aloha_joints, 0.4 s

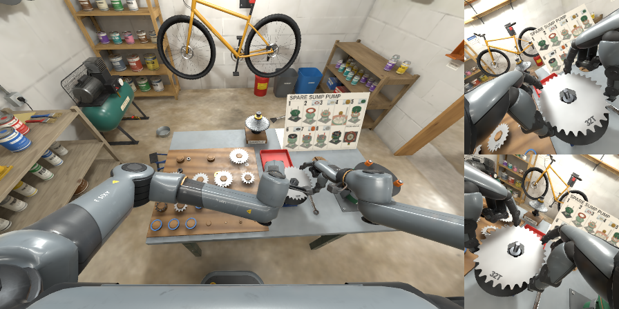R joints -6 96 -39 126 1 -17 97, 458 -293 155, 9 24 -97, 99 8 12, 55, tips 14 -3 123, 28 94 125, 6 44 71, -13 40 63. L joints 57 18 -89 103 6 -77 110, 458 -179 157, 13 -26 -96, -99 7 -15, 54, tips 13 2 123, 28 -94 125, 6 -44 72, -13 -41 64. Torso joints 796. Base. Head 0 50. Camera 127 0 706, 64 0 -77, 0 -100 0
[0.986, 0.309, -1.550, 1.806, 0.106, -1.347, 1.915, 0.57, 0.013, 0.002, 0.123, 0.028, -0.094, 0.125, 0.006, -0.044, 0.072, -0.013, -0.041, 0.064, -0.109, 1.679, -0.679, 2.196, 0.020, -0.290, 1.694, 0.58, 0.014, -0.003, 0.123, 0.028, 0.094, 0.125, 0.006, 0.044, 0.071, -0.013, 0.040, 0.063, 0.796, 0.000, 0.000, 0.000, -0.001, 0.880]

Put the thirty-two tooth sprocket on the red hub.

[0.963, 0.303, -1.577, 1.788, 0.040, -1.335, 1.954, 0.52, 0.017, -0.001, 0.124, 0.028, -0.093, 0.125, 0.006, -0.044, 0.072, -0.013, -0.041, 0.064, -0.177, 1.617, -0.631, 2.179, -0.079, -0.300, 1.708, 0.41, 0.017, 0.002, 0.124, 0.028, 0.092, 0.126, 0.006, 0.044, 0.071, -0.013, 0.040, 0.063, 0.796, 0.000, 0.000, 0.000, -0.003, 0.880]
